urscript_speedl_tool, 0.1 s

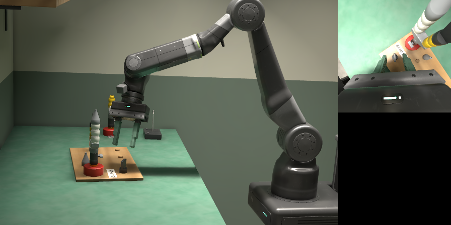R -112 459 1644, -12 91 -40, -96 0 29, 44. Camera 1444, 1 21 98, 100 -5 0

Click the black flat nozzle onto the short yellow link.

speedl(in_tool([-0.010, -0.001, 0.017, 0.00, 0.00, 0.00]), a=5)
rq_move(152)
